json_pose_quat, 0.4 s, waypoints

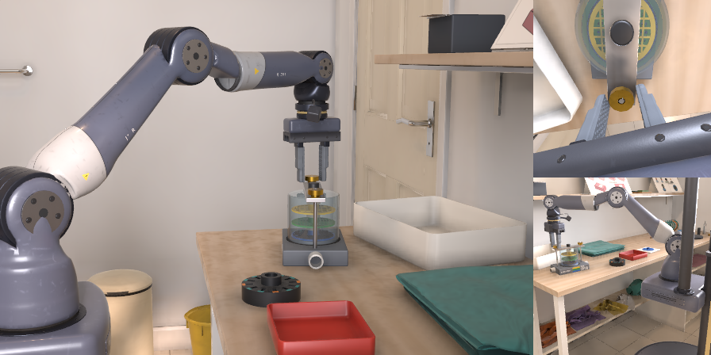R 606 312 150, 0 0 -100, -100 -4 0, 37. Camera 162 -1097 391, 24 96 -16, 97 -24 0
{"arm": {"position": [0.606, 0.312, 0.150], "rotation": [0.002, -0.722, 0.692, -0.001], "gripper": 0.037}}

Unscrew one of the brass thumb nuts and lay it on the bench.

{"arm": {"position": [0.607, 0.311, 0.151], "rotation": [0.000, -0.685, 0.729, -0.002], "gripper": 0.022}}
